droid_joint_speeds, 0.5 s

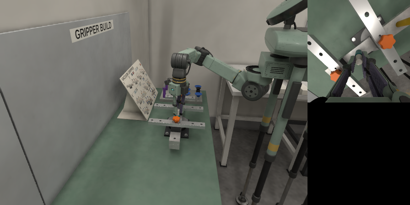R joints 25 108 -75 110 -67 97 117, 584 246 164, 0 0 -100, -46 -89 0, 18. Torso joints 610. Base. Camera 389 1102 644, 31 -84 -45, -94 -35 -1

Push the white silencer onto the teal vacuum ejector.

[0.00, -0.01, 0.00, -0.02, 0.01, 0.01, -0.01, 0.72, 0.001, 0.000, 0.000, 0.000]
